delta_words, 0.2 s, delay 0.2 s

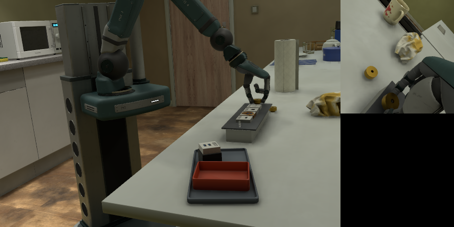R 279 259 1145, 0 100 0, 96 0 -27, 11, tips 12 27 124, 18 64 126, 7 43 71. Base. Camera 318, -2 24 97, 100 8 0

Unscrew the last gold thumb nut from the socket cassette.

R right 0 tipaway 0 close 11t494515499i507487497m500500499 B500500500
